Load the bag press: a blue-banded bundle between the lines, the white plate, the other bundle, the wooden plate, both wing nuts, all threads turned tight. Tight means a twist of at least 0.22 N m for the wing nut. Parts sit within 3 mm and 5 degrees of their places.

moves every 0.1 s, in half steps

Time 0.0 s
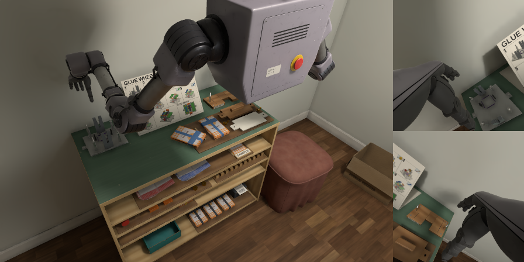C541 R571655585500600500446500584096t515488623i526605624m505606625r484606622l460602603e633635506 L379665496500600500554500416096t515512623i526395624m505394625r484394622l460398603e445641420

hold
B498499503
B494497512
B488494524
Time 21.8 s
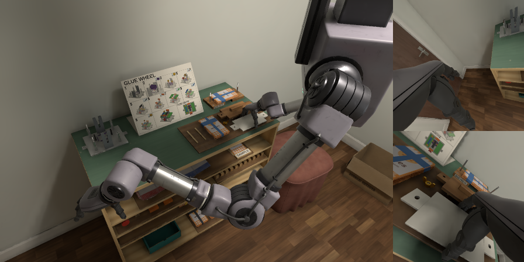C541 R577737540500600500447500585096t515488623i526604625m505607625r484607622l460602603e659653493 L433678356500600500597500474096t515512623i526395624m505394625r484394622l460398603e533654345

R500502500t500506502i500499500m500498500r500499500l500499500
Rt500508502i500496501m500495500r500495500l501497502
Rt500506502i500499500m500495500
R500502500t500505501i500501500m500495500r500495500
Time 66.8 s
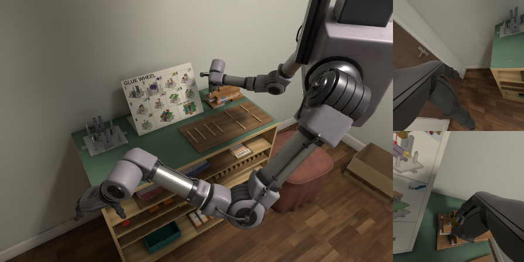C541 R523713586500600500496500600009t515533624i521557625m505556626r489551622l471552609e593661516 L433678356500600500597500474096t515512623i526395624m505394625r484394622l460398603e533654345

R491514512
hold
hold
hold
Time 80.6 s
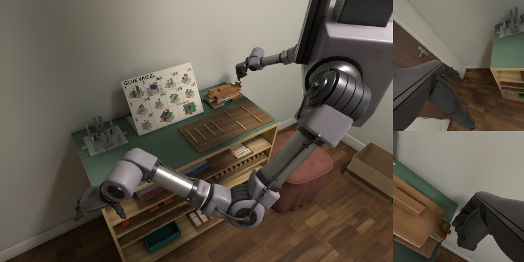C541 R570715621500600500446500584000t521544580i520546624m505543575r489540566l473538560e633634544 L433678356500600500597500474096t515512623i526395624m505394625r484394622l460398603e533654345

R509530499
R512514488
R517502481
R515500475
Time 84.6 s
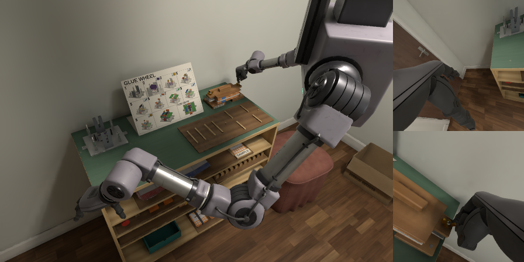C541 R571720620500600500446500584000t521544580i521551626m505543575r489540566l473538560e631638542 L433678356500600500597500474096t515512623i526395624m505394625r484394622l460398603e533654345

R519502465i500499500
R499504459i500497499
R480502466
R461502477i500496499
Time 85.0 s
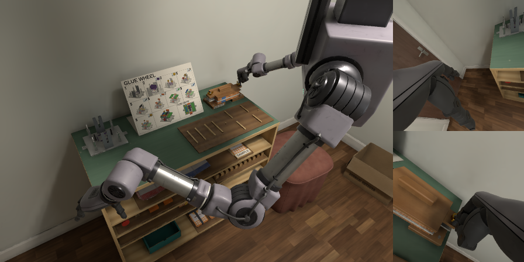C541 R572720614501600500447500585000t521544580i521549625m505543575r489540566l473538560e637636541 L433679357500600500597500474096t515512623i526395624m505394625r484394622l460398603e533654345

R457502498i500498499
R462500518
R477502532i500502501
R497502539i501507503
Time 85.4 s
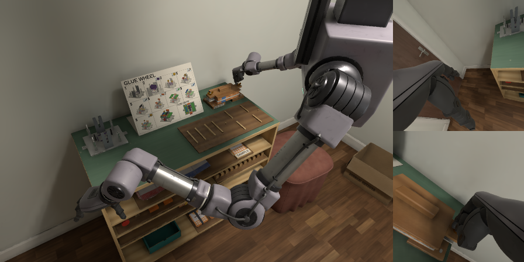C541 R564720618500600500446500584000t521544580i520542622m505543575r489540566l473538560e629640540 L433678356500600500597500474096t515512623i526395624m505394625r484394622l460398603e533654345

R520502534i501508503
R538500521i500505502
R543498502
R538500482i500504501
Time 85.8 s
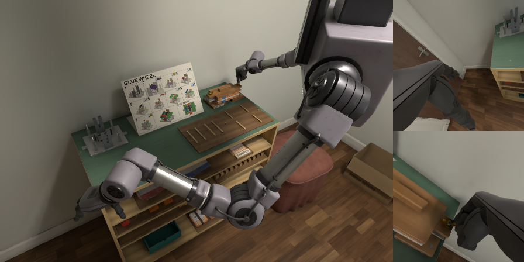C541 R571720620500600500446500584000t521544580i521551626m505543575r489540566l473538560e630638542 L433678356500600500597500474096t515512623i526395624m505394625r484394622l460398603e533654345

R524502470i500499500
R508502467
R500502477
Ri500497499
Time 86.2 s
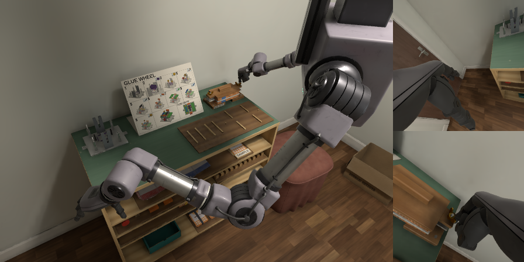C541 R574720616501600501446500584000t521544580i521555627m505543575r489540566l473538560e637636541 L433678357500600500597500474096t515512623i526395624m505394625r484394622l460398603e533654345

Ri500495499
Ri499494498
Ri499493498
R496498500498498501500i499492497
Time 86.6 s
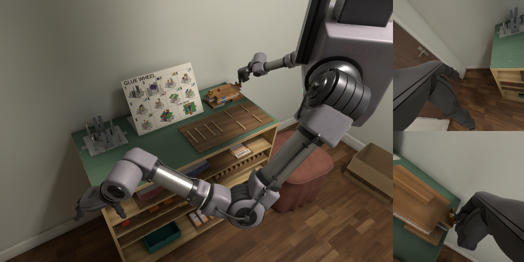C541 R573720616500600500446500584000t521544580i521553626m505543575r489540566l473538560e637636541 L433678356500600500597500474096t515512623i526395624m505394625r484394622l460398603e533654345

R495490512498494501500i499491497
R496478516500486500500
R495468512500476500500i499492497
R489470502500470500500i500497499
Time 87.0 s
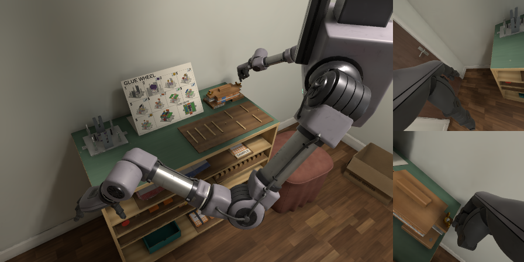C541 R572715618500600500436500576000t521544580i520543623m505543575r489540566l473538560e636631545 L433678356500600500597500474096t515512623i526395624m505394625r484394622l460398603e533654345

R478480494500468500500i500501501
R471490490500470500500i500504501
R468498489500472500500
R472508491499472498500
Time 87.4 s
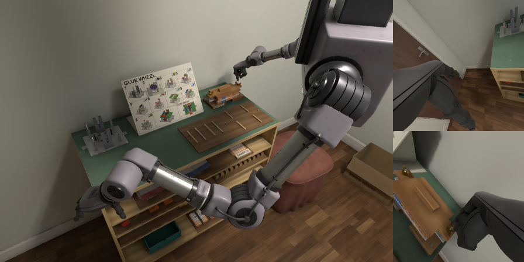C541 R566714616500600500420500560000t521544580i520545624m505543575r489540566l473538560e634628547 L433678356500600500597500474096t515512623i526395624m505394625r484394622l460398603e533654345

R480520493499472498500
R488528495500474500500
R496532498500478500500
R501526506500492500500
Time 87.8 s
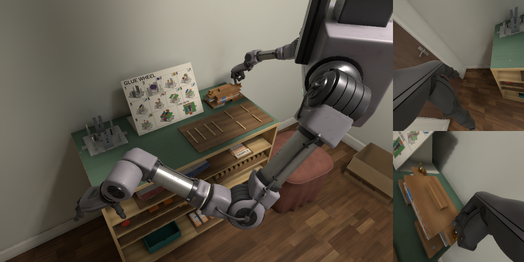C541 R564720616500600500411500546000t521544580i520545624m505543575r489540566l473538560e627633547 L433678356500600500597500474096t515512623i526395624m505394625r484394622l460398603e533654345

R505512520500512500500
R509502523500528500500
R509500515500536500500
R510498513502538499500i500502501
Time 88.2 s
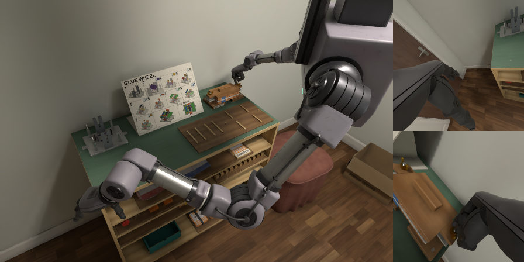C541 R565721619500600499423500564000t521544580i520545624m505543575r489540566l473538560e625636545 L433678356500600500597500474096t515512623i526395624m505394625r484394622l460398603e533654345

R512498512502538499500
R513498511502538499500i500503501
R515498510502538499500i500504501
R515500510503538498500
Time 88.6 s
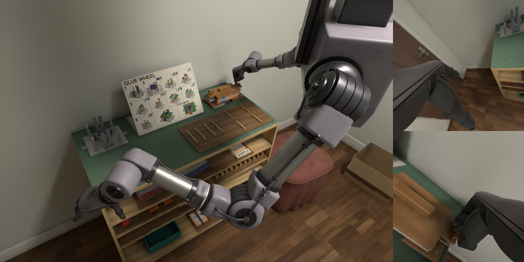C541 R565721619499600499441500581000t521544580i520545624m505543575r489540566l473538560e627639542 L433678356500600500597500474096t515512623i526395624m505394625r484394622l460398603e533654345

R518500510502540496500
R521498508501540497500i500504502
R523498507502540499500
R521500508502530499500i500504501
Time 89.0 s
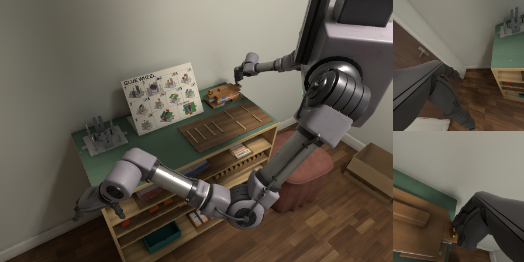C541 R566720619499600500470500595000t521544580i520547624m505543575r489540566l473538560e627642539 L433678356500600500597500474096t515512623i526395624m505394625r484394622l460398603e533654345

R518500508501514497500i500502501
hold
Ri500503501
hold
R522500506502510496500
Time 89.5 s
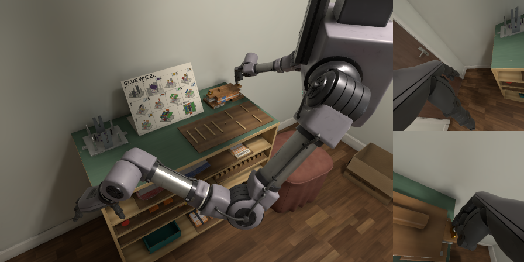C541 R566720619499600499473500596000t521544580i520547624m505543575r489540566l473538560e626643539 L433678356500600500597500474096t515512623i526395624m505394625r484394622l460398603e533654345

R526500505501526497500i500505502
R533500504500536496500i500506502
R536500502500540496500i500504502
R538502501501540495500i500501500
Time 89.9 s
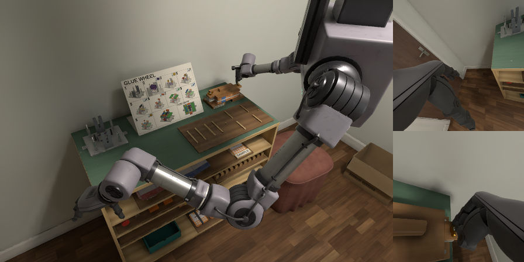C541 R567720619498600499495501600000t521544580i521550626m505543575r489540566l473538560e624645538 L432678356500600500597500474096t515512623i526395624m505394625r484394622l460398603e533654345

R541502499501540495500i500499500
R544502495500540496500i500500501
R546504491499542494500i500499500
R546506491500534493500i500498499
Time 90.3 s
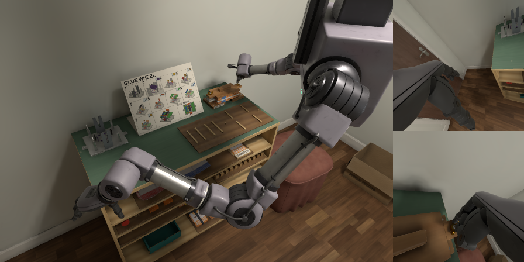C541 R568720618497600500519501598000t521544580i521554627m505543575r489540566l473538560e620647536 L432678356499600500597500474096t515512623i526395624m505394625r484394622l460398603e533654345

R544506492i500496499
R545506494499508491500i500494498
Ri499493498
Ri499492498
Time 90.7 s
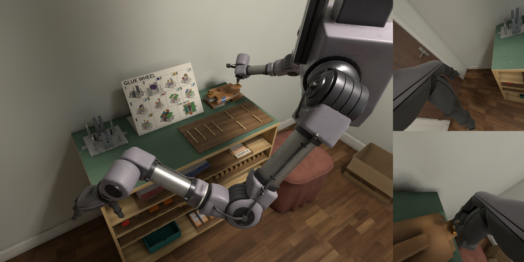C541 R568720618497600500529501596000t521544580i521555627m505543575r489540566l473538560e619648536 L432677356499600500597501474096t515512623i526395624m505394625r484394622l460398603e533654345

R533504501i499491497
R514500512i499490497
R498486513499498494500i499491497
R489460504501488497500i499491497
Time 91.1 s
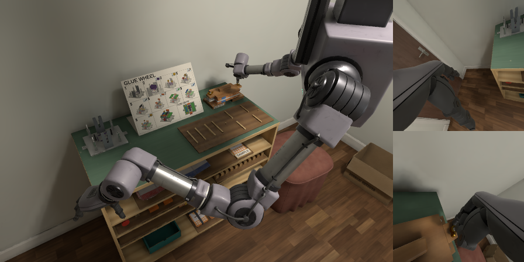C541 R568719619500600499529501596000t521544580i521549625m505543575r489540566l473538560e614648536 L433678356500600500597500474096t515512623i526395624m505394625r484394622l460398603e533654345

R481454495502478499500i499491496
R471476482502468499500i500497499
R465496477500464500500i500502501
R467502476500464500500
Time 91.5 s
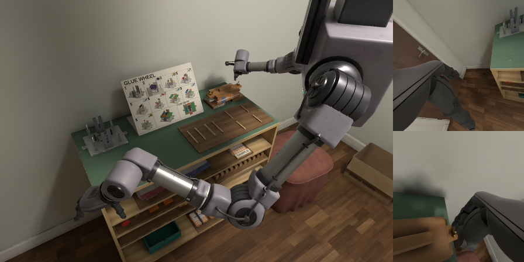C541 R562713616501600500508500600000t521544580i520544623m505543575r489540566l473538560e620646537 L433678356500600500597500474096t515512623i526395624m505394625r484394622l460398603e533654345

R471500478500462500500i500503501
R471500478498462501500i500502501
R468500477499462503500
R468500477501462502500
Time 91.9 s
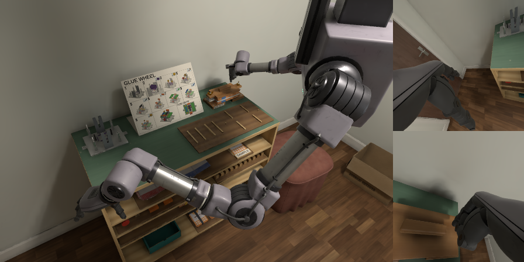C541 R555713611500600500480500598000t521544580i520546624m505543575r489540566l473538560e623646537 L433678356500600500597500474096t515512623i526395624m505394625r484394622l460398603e533654345

R468498477500462500500
R470500476498462501500
R468498477498462501500
R471500478500464500500
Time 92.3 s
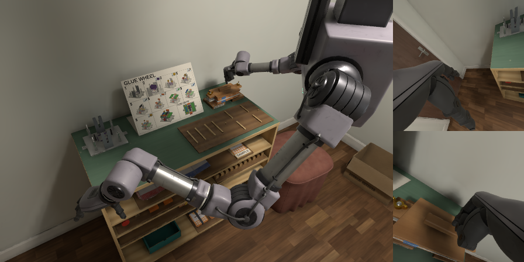C541 R548713606501600500452500588000t521544580i520547624m505543575r489540566l473538560e624646537 L433678356500600500597500474096t515512623i526395624m505394625r484394622l460398603e533654345

R469500479500464500500
R468500477500462500500
R470498476498464501500
R470500476498462501500
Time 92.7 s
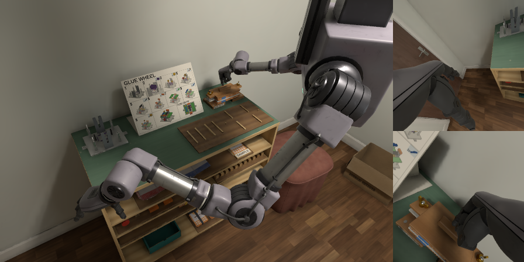C541 R542713601501600500430500571000t521544580i520547624m505543575r489540566l473538560e623646537 L433678356500600500597500474096t515512623i526395624m505394625r484394622l460398603e533654345

R469500479500462500500
R468500477500462500500
R470500476500462500500
R470500476498462501500
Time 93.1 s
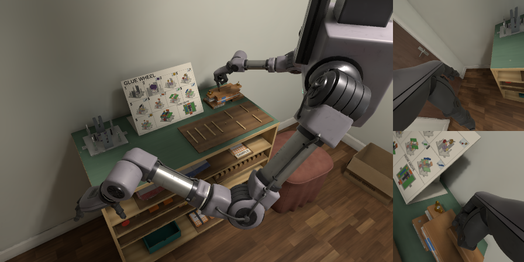C541 R535713596501600500413500549000t521544580i520547624m505543575r489540566l473538560e620646538 L433678356500600500597500474096t515512623i526395624m505394625r484394622l460398603e533654345

R470500476498462501500
R468498477500464500500
R471500478500464500500
R471500478500462500500
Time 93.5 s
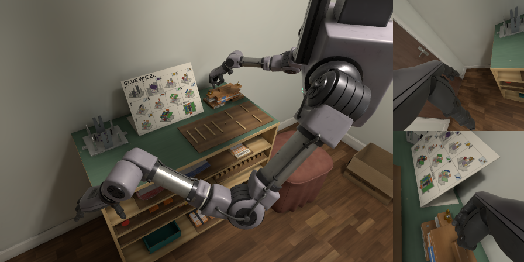C541 R528713591500600500403500522000t521544580i520547624m505543575r489540566l473538560e614646538 L433678356500600500597500474096t515512623i526395624m505394625r484394622l460398603e533654345

R471500478500462500500
R471500478500464500500
R474506480500468500500
R476516484499472498500
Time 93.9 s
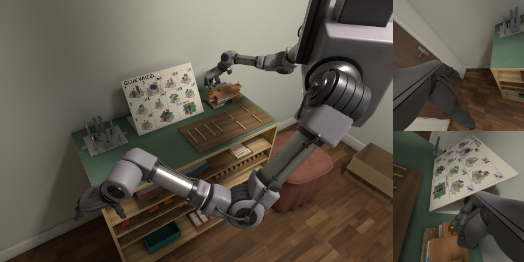C541 R522714586500600500400500495000t521544580i520547624m505543575r489540566l473538560e605647538 L433678356500600500597500474096t515512623i526395624m505394625r484394622l460398603e533654345

R484526489499482498500
R493534492500492500500
R499530505500506500500
R494516517500524500500
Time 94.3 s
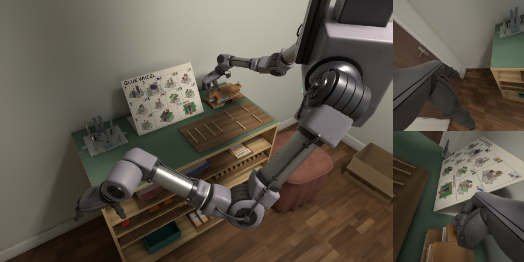C541 R520720584500600500401500487000t521544580i520547624m505543575r489540566l473538560e598648536 L433678356500600500597500474096t515512623i526395624m505394625r484394622l460398603e533654345

R492502521500536500500
R496498516503538501500i500502501
R498498513503540501500
R500498512503540501500i500503501
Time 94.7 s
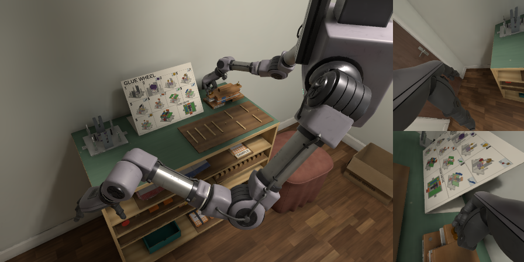C541 R518721587500600499401500517000t521544580i520545624m505543575r489540566l473538560e600651533 L433678356500600500597500474096t515512623i526395624m505394625r484394622l460398603e533654345

R503498512502538499500
R503498512502540499500i500504501
R503496512502540499500
R505496513503540501500
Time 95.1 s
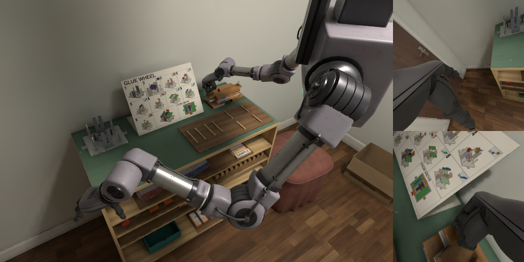C541 R518721588501600499409501541000t521544580i520545624m505543575r489540566l473538560e602654529 L433678356500600500597500474096t515512623i526395624m505394625r484394622l460398603e533654345

R506498515503540501500
R509498515502538499500i500505502
R509498515502540499500
R511498514502540499500
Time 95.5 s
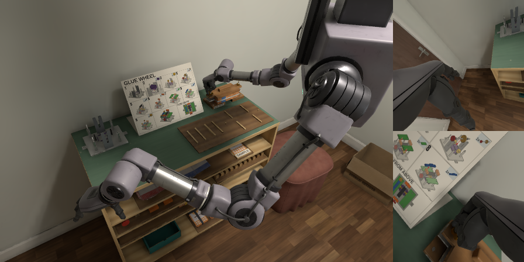C541 R519721589500600499427501569000t521544580i520546624m505543575r489540566l473538560e601657525 L433678356500600500597500474096t515512623i526395624m505394625r484394622l460398603e533654345

R513498513502540499500i500505502
R515498514502540499500i500505502
R518498515502540499500i500506502
R520498514502540499500
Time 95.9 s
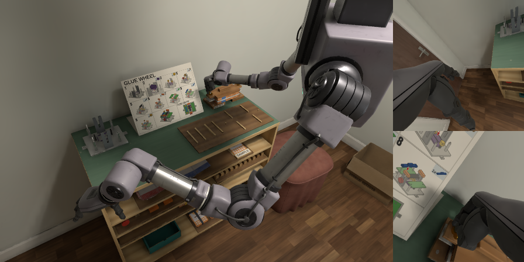C541 R520721590499600499450500586000t521544580i520547625m505543575r489540566l473538560e598659521 L433678356500600500597500474096t515512623i526395624m505394625r484394622l460398603e533654345

R522498513502540496500
R523500512502540496500
R525500511501540497500
R527500510501540497500i500503501
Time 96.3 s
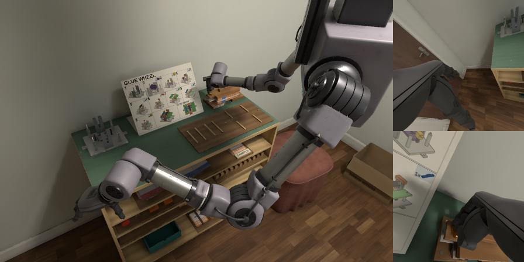C541 R521720590499600499477501597000t521544580i521549625m505543575r489540566l473538560e594660519 L432678356500600500597500474096t515512623i526395624m505394625r484394622l460398603e533654345

R524500509501532497500
Ri500501500
R524500509502506496500
hold
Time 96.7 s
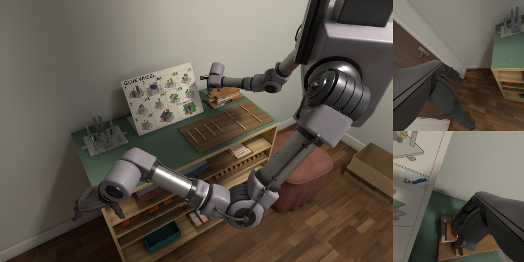C541 R521720590498600499490501600000t521544580i521549625m505543575r489540566l473538560e591660518 L432678356500600500597500474096t515512623i526395624m505394625r484394622l460398603e533654345

Ri500504501
R528500511i500505502
R532500511
R536502509501510497500i500498500
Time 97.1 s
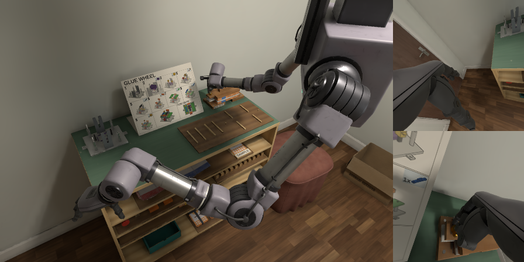C541 R521720589498600500490500600000t521544580i521551626m505543575r489540566l473538560e592660518 L432678356500600500597500474096t515512623i526395624m505394625r484394622l460398603e533654345

R542502508500526496500i500497499
R541502506501530495500i500495498
hold
hold
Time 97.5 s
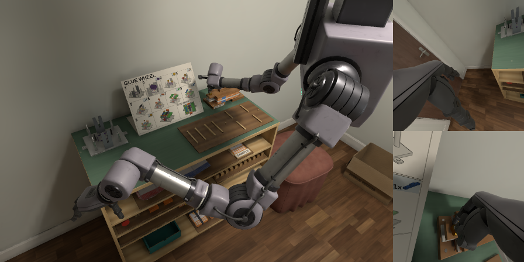C541 R522720589498600500504500600000t521544580i521552626m505543575r489540566l473538560e589660517 L432677356499600500597500474096t515512623i526395624m505394625r484394622l460398603e533654345

Ri499494498
Ri499493498
R528502509
R511498510i499491497
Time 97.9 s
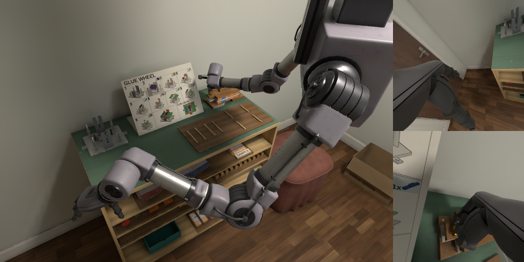C541 R522720590498600500504500600000t521544580i521551626m505543575r489540566l473538560e589659517 L432678356500600500597500474096t515512623i526395624m505394625r484394622l460398603e533654345

R501480506
R500450500501500497500
R510436482502492499500i500495498
R528446453500480500500i500499500
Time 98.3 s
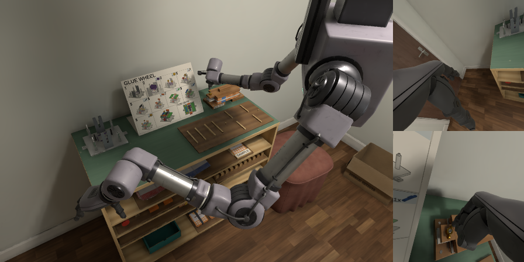C541 R522713590500600500504500600000t521544580i520544624m505543575r489540566l473538560e590659518 L433678357500600500597500474096t515512623i526395624m505394625r484394622l460398603e533654345

R541462429499474498500i500502501
R547468426499472498500i500503501
R542468431498472501500
R540470434498474501500
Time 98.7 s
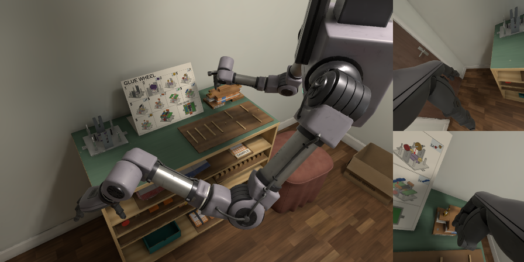C541 R531704574500600501482500598000t521544580i520546624m505543575r489540566l473538560e611663515 L433678356500600500597500474096t515512623i526395624m505394625r484394622l460398603e533654345

R533476446498480501500
R523482461500484500500
R515490475499490498500
R507496489
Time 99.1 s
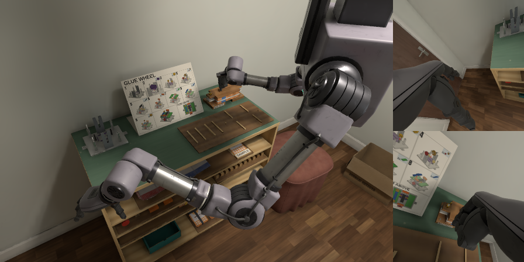C541 R536700565500600501471499596000t521544580i520547624m505543575r489540566l473538560e622662514 L433678356500600500597500474096t515512623i526395624m505394625r484394622l460398603e533654345

hold
hold
hold
Rt500500502i500504501
Rt499498518i502518505m500501511r500499505l500499501
